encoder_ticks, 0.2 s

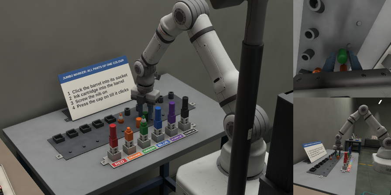R joints -7 37 108 0 35 68, 568 66 27, 0 0 -100, -87 -49 0, 34. Torso joints 490. Base. Camera -820 907 1036, 74 -45 -49, -52 -85 -1
1965,2468,3282,2051,2442,2817,34,490,0,0,2048

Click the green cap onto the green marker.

1965,2468,3281,2051,2442,2816,2,490,0,0,2048
